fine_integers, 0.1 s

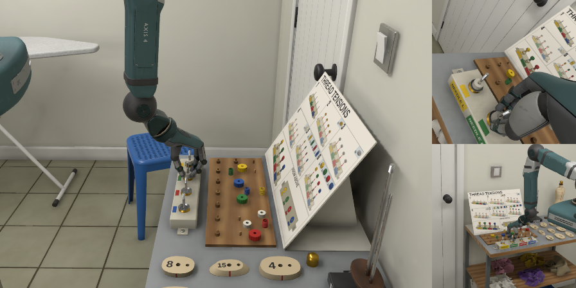R 488 76 51, 0 0 -100, 99 14 0, 12, tips 15 32 125, 21 61 126, 4 57 125. Camera 329 -836 615, 22 86 -46, 97 -25 0
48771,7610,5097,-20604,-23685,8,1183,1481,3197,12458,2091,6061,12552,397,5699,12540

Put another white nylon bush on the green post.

48791,7611,5123,-20627,-23686,13,0,1518,3606,12370,2063,5681,12442,411,5638,12483
